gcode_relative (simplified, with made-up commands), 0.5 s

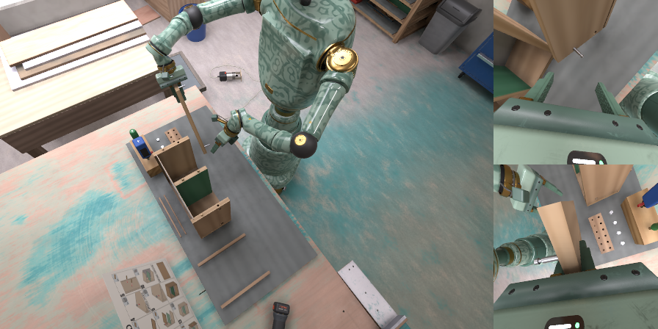R 536 -104 295, -3 45 -89, 98 -15 -10, 16. L 475 86 126, 40 -19 -90, -88 -37 -31, 80. Base. Camera 748 654 1183, -28 -36 -89, -83 55 4

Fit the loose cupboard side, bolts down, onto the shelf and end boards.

T1 G91 G1 X10.1 Y32.5 Z22.2 A-11.8 B-7.7 C30.8 S0.0
T2 G91 G1 X-2.0 Y-27.9 Z41.2 A-24.3 B-14.6 C17.2 S45.0
